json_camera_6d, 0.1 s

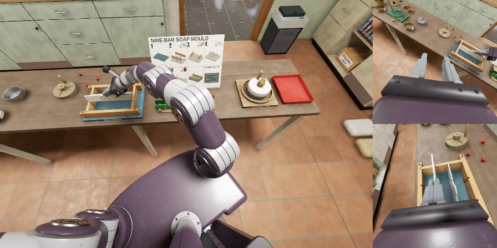R -424 -163 799, -84 30 46, -6 -89 46, 3. L -611 70 392, -41 -37 84, 87 -42 24, 39. Base. Camera 770, 0 -47 -88
{"right": {"position": [-0.424, -0.163, 0.799], "rotation": [-0.545, -0.355, -0.759, -0.065, -0.885, 0.460], "gripper": 0.003}, "left": {"position": [-0.611, 0.070, 0.392], "rotation": [-0.263, -0.828, -0.496, 0.875, -0.421, 0.239], "gripper": 0.039}, "base": [0.000, 0.000, 0.000]}

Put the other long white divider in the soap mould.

{"right": {"position": [-0.426, -0.161, 0.804], "rotation": [-0.553, -0.361, -0.751, -0.062, -0.881, 0.469], "gripper": 0.000}, "left": {"position": [-0.611, 0.070, 0.392], "rotation": [-0.262, -0.828, -0.496, 0.875, -0.421, 0.240], "gripper": 0.039}, "base": [0.000, 0.000, 0.000]}
